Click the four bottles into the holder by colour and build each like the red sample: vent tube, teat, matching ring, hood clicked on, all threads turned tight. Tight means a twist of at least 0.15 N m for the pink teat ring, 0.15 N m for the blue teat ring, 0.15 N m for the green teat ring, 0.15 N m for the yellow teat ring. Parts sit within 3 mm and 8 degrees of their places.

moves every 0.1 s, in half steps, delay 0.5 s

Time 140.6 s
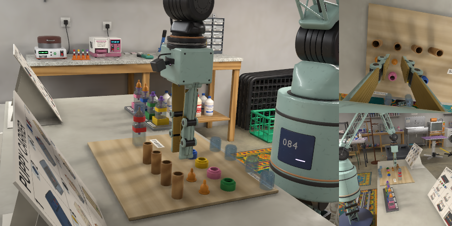C515 R511575461500600501461499592036e553385495

R525554510
R510554503
R502544500
R502530500
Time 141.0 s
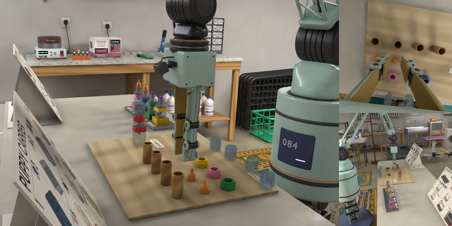C515 R515580463500600500461500592036e552387493

R502516500
R500508500
hold
R498500500500500500478
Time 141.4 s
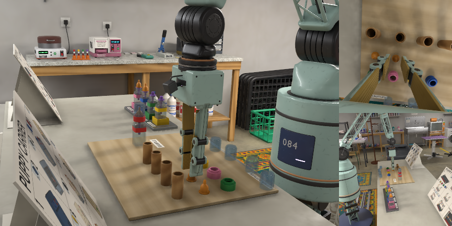C515 R518590464500600501461499592035e546393487

R500500500
hold
hold
hold
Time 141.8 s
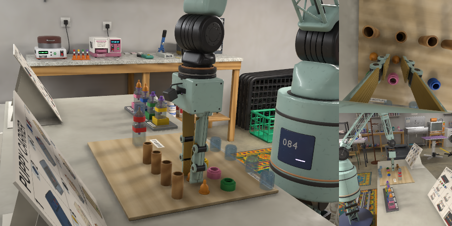C515 R518592464500600500461499592035e545395486

hold
hold
R500500500500500500497
hold
